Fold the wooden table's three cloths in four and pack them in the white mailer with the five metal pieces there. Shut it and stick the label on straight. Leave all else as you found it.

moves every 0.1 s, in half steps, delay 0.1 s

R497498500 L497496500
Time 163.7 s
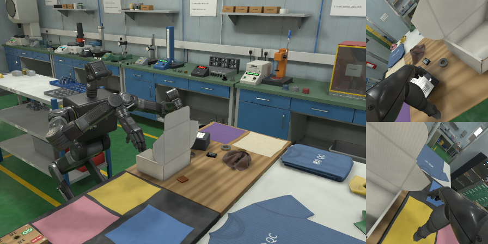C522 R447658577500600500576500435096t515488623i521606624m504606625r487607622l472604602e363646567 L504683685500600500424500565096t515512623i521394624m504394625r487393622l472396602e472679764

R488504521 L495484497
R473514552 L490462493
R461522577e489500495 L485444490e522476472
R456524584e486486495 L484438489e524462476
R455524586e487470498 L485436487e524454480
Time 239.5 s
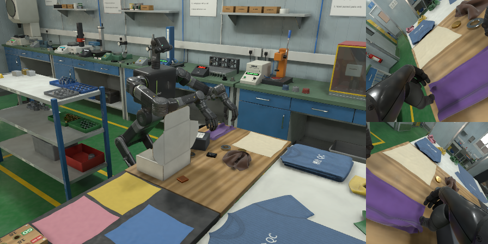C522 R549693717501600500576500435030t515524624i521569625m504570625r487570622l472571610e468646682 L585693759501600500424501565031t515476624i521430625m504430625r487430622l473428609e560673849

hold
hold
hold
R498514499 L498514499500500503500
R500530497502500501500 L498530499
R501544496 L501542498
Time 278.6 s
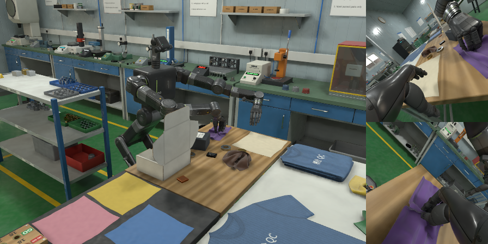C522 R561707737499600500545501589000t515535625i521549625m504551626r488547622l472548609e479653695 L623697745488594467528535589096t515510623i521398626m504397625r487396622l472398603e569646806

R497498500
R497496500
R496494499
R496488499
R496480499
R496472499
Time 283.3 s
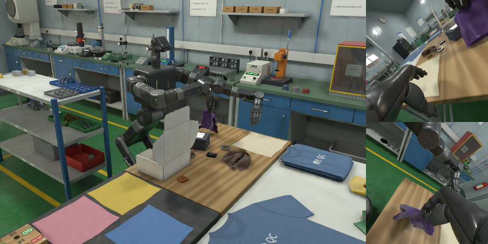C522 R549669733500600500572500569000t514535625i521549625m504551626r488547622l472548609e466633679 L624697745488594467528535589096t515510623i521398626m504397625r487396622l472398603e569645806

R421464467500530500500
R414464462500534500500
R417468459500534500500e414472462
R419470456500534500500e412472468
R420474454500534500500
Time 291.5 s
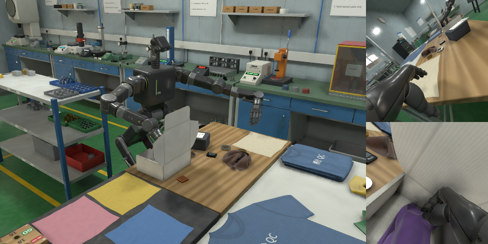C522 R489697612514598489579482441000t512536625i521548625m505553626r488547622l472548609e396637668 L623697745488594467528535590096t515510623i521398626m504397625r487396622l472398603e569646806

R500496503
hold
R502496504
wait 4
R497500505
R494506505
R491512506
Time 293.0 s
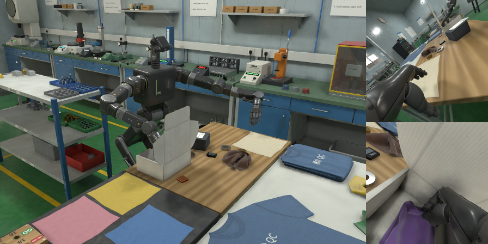C522 R488702613514598489579482441000t512536625i521548625m505553626r488547622l472548609e395639668 L623697744488594467528535590096t515510623i521398626m504397625r487396622l472398603e569646806

R499516502
R499510502
hold
R500502503
hold
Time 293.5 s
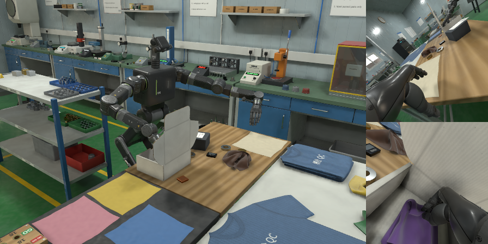C522 R488705613514598489579482441000t511536625i521548625m505553626r488547622l472548609e396639668 L623697745488594467528535590096t515510623i521398626m504397625r487396622l472398603e569646806

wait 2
Rt506530488i498488495m500491496r500501500l500502501
R498498503t505516494i499499499m499499498r499508500l499507501
Rt504500499i501512502m499508499r500513500l500513501
Rt504493499i502516501m500511499r500516500l500518501
Rt504492500i502518501m500511500l501513500
Rt502492500i501514497m500506500l501505499
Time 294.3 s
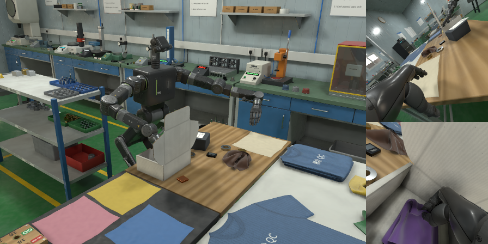C522 R488705613514598489579482441006t514536624i521555627m504559625r487559622l472561610e396639668 L623697745488594467528535590096t515510623i521398626m504397625r487396622l472398603e569646806

Rt501497500i501507498l501501499
Ri500500499l500500499
Rt500502500i499502501r500498500l500499500
R498498503t500510498i499498500m500498499r500497500l500497500
Rt501518495i499493498m500496498
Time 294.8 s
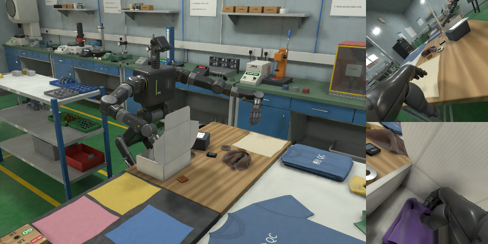C522 R487705613514598489579482441021t515530624i521568625m504564625r487564622l473566609e396640668 L623697744488594467528535590096t515510623i521398626m504397625r487396622l472398603e569646806

Rt502522492i500489497m500494498
R498496503t501514495i500492498r500499500l500499500
Rt500504499i500498500m500498500r500498500l500499500
R498498503t499498501i500500501m500499500l500498500
R498498503t499496502i500501501m500499501r500498500
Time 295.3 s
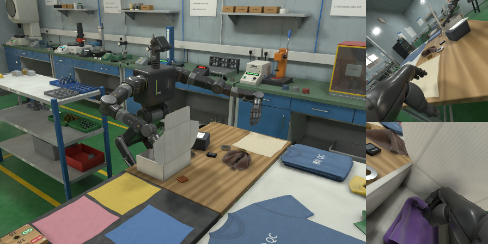C522 R487705613514598489579482441001t516545620i521562624m504561624r487561622l473563609e395639668 L623697744488594467528535590096t515510623i521398626m504397625r487396622l472398603e569646806

Rt499495502r500498500l500498500
Rt499495502i500502500
Rt500496502r500498500l500498500
Rt500496501
Rt500497501i500501501
R500492503502500501500
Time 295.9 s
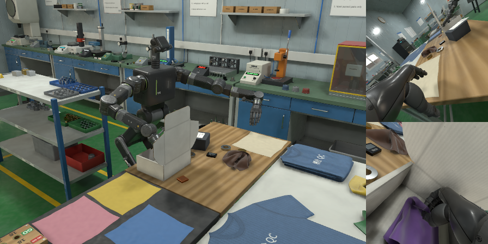C522 R487706613514598489579482441009t515538623i521564624m504560625r487558622l472560609e395639668 L623697744488594467528535590096t515510623i521398626m504397625r487396622l472398603e569646806

R500480503t500498501
R498464503503500502500
R495452504502500504500
R495446507504500505500t500494500m500505500r500507500l500507500
R496444509504500508500
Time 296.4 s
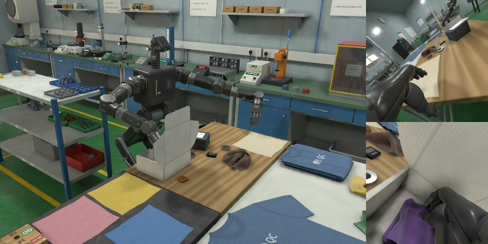C522 R486701613513599491579485441012t515535624i521564625m504560625r487558622l472560609e394638669 L623697744488594467528535590096t515510623i521398626m504397625r487396622l472398603e569646806

R493444510504500508500t500495500
R492446511504500508500
R490446515505500506500e496478499
R489448519507500507500
R488448524506500509500
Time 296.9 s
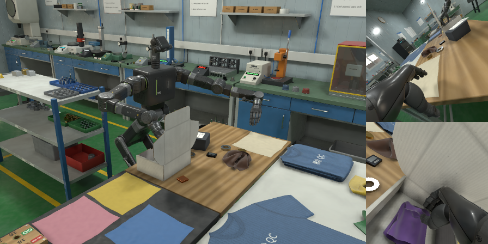C522 R485688616507600495580491440020t515529624i521564625m504565625r487565622l472567609e393634669 L623697744488594467528535590096t515510623i521398626m504397625r487396622l472398603e569646806

R489450526506500509500
R487452525504500508500
R490462522505500506500
R491474516
R496486509
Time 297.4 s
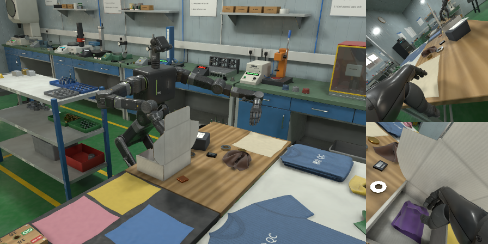C522 R482677621501600499580499440020t515529624i521564625m504565625r487565622l472567609e391630669 L623697745488594467528535590096t515510623i521398626m504397625r487396622l472398603e569646806

hold
hold
R500492510t500497500i500503500m500502500r500503500l500503500 L500496503501496498500t500494501i500499500m500502500r500502500e495542521
R500486517t500495500i500505500m500505500r500505500l500505500 L497494505503492500500t500489501i500505500m500507500r500507500l500503502e491576540
R500480524 L491494509506490499500t500485501i500510500m500512500r500511500l500507504
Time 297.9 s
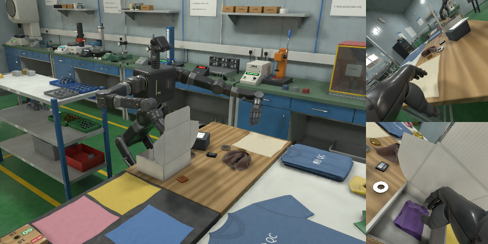C522 R481676623500600500580500440022t515528624i521566625m504566625r487566622l472568609e390630670 L623696744489594468527534590094t515507624i521398625m504397625r487397622l472398603e568653810

R501474537 L490488510506484499500t500488500i500511500m500512500r500511500
R502466550 L490484510508474499500t500489500i500510500m500512500r500511500l500507503
R505464562 L488482511509468497500t500488500i500510500m500512500r500511500l500508503
R511464568 L488480511511466498500t500485500i500510500m500512500r500511500l500510502
R520472570 L486480510511468498500t500488500i500510500m500512500r500512500l500511501
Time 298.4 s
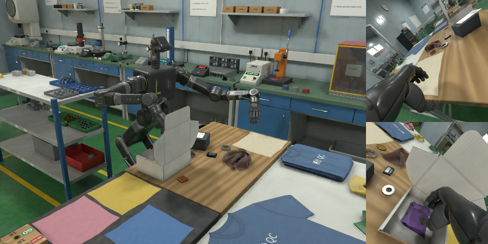C522 R482670632500600500580500440029t515525624i521569625m504570625r487570622l472571609e388629670 L622694746495596472512528595060t515489625i521413626m504414626r487413622l472407608e565666820

R526482564500498503500 L486480510511468498500t500491500i500511500m500512500r500512500l500513500
R536490564e524490490 L484480509508470499500t500498500i500511500m500505500r500507500l500512500
R542492566 L484480509507472500500t500498500i500506500m500505500r500506500l500506500
R547496569500500500500 L483480507506474502500t501496499i500503499m500502499l500505500
R551498574 L481478506508474503500t501484496i500508498m500506498
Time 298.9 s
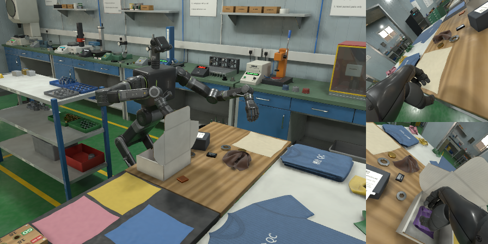C522 R489666647499600500580501441029t515525624i521569625m504570625r487570622l472571609e392627669 L619690749502598480488520597033t515477625i521429626m504428626r487428622l472425609e562672829

R555500578 L479478502508474503500t500497499i500504499m500501499
R557498579 L477478501508474503500t501491498i500507499m500503500
R560498581500502500500e571490486 L476480503506474502500t500508502i500496501m500498501
R560498581 L476480503506476502500t500507502
R560496581 L476480503506476502500
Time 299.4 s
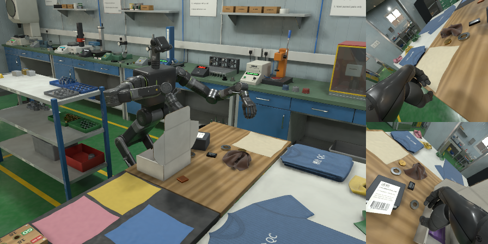C522 R503666665499600500580501440029t515525624i521569625m504570625r487570622l472571609e405626665 L614685749504599487466514593019t516468623i521436624m504432625r487430622l472428609e561674833

R560498578 L477482501508474503500
R558498574 L479484502506476502500
R558500570e583490504 L479484502505478503500
R562504565 L479484505503482502500
R565506560 L479484505503482502500
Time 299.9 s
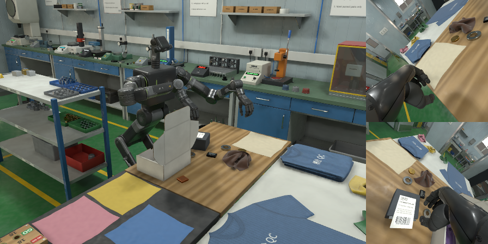C522 R517666683499600500580501440029t515525624i521569625m504570625r487570622l472571609e426625664 L609682750504600493448509585030t515475625i521431625m504431625r487430622l472428609e561674833

R570508556 L481484503503482502500
R572510555 L481486503503482502500
R575514550 L481486503503482502500
R577516547e582500533 L481488503503482502500
R581516542 L481488503502482504500
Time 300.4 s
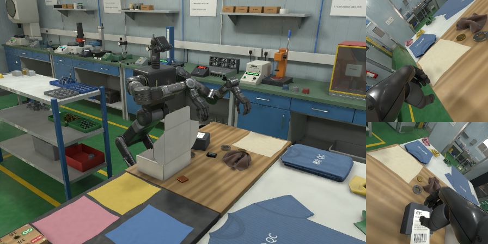C522 R535669696499600500580501440029t515525624i521569625m504570625r487570622l472571609e448625669 L605679751503600496435505576030t515475625i521431625m504431625r487430622l472428609e561674832

R583516541500500497500 L482488505502482504500
R585522540 L481490503503482502500
R585522535 L482488505503482502500
R577520529 L483490503503484502500
R562514524 L486492502503488502500
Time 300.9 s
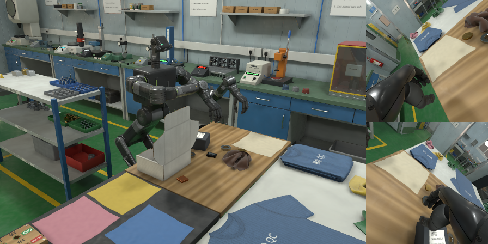C522 R556674705499600500580501440029t515525624i521569625m504570625r487570622l472571609e467627680 L601677752501600498425502566030t515475625i521431625m504431625r487430622l472428609e560674830

R536508515 L490494500503492502500
R515502506
hold
L496498499
hold
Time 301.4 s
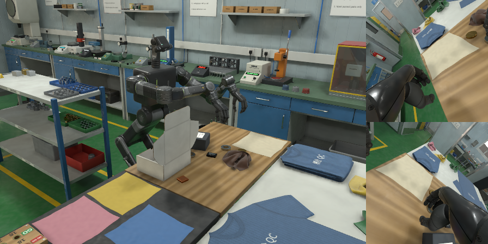C522 R565676708499600500580501440029t515525624i521569625m504570625r487570622l472571609e475629685 L599676753500600500420500561030t515475625i521431625m504431625r487430622l472428609e561674828

hold
hold
R497498498
R495498497
hold
R496498499
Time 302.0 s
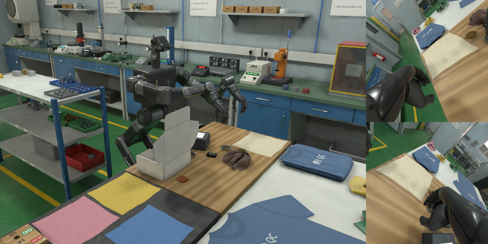C522 R565676708500600500580500440029t515525624i521569625m504570625r487570622l472571609e474629685 L599676753500600500421500561030t515475625i521431625m504431625r487430622l472428609e561674828

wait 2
B501500500
B508501500
B521503500
B535505500
B545506500
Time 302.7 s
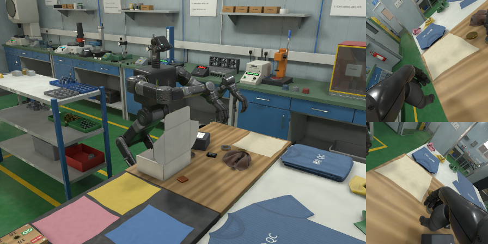C522 R568675706500600500580500440029t515525624i521569625m504570625r487570622l472571609e481629681 L602675751500600500421500561030t515475625i521431625m504431625r487430622l472428609e567674824

B551507500
B552508500
B549507500
B540506500
B528504500
